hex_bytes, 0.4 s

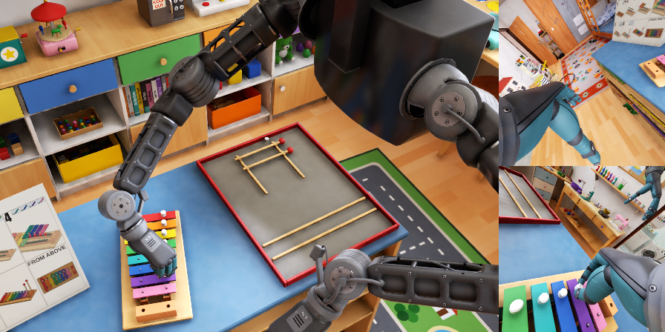R -204 1104 729, 2 100 -4, 83 -3 -56, 2, tips 15 35 124, 16 58 125, 7 45 62, -10 42 56. L 75 932 443, 0 100 0, 86 0 50, 96, tips 15 12 123, 21 -106 124, 4 -106 125, -13 -107 122. Camera 1171, 1 71 71, 100 -1 0

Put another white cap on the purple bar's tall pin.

7FF7FD841800800800FF5800800800800800800800800800800800800800800800800800800000800800800800800800800800800800800800
